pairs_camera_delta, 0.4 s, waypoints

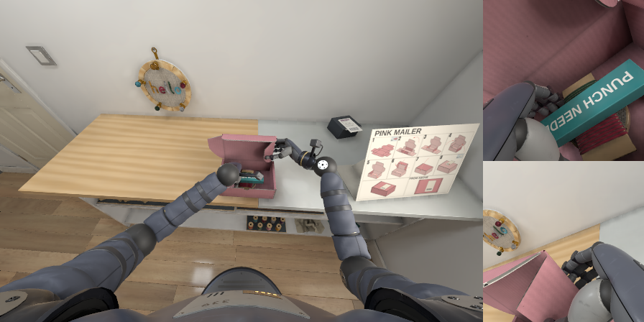R 111 -48 670, -94 11 33, 13 -76 63, 53, tips 14 5 124, 21 73 125, 4 73 125, -13 74 122, -27 75 109. L -20 87 732, 1 63 77, -7 77 -63, 84, tips 13 4 124, 21 -95 126, 4 -95 125, -13 -97 122, -27 -97 106. Base. Head 0 50. Camera 633, 0 -64 -77

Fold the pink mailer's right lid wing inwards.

R: position x=-6 y=-3 z=+0 rotation rx=+0.0 ry=+0.7 rz=+0.1 grip=-8 thumb thumb_x=+2 thumb_y=+1 thumb_z=+0 index index_x=+0 index_y=-8 index_z=+0 middle middle_x=+0 middle_y=-8 middle_z=+0 ring ring_x=+0 ring_y=-8 ring_z=+0 little little_x=+0 little_y=-8 little_z=+0 | L: position x=-1 y=+5 z=+6 rotation rx=+0.3 ry=-0.4 rz=+0.1 grip=-2 thumb thumb_x=+2 thumb_y=-3 thumb_z=+1 index index_x=+0 index_y=+2 index_z=+1 middle middle_x=+0 middle_y=-1 middle_z=+0 ring ring_x=+0 ring_y=+1 ring_z=+0 | base forward=+0 left=+0 turn_left=+0.0 | head pan=+0.1 tilt=+0.0
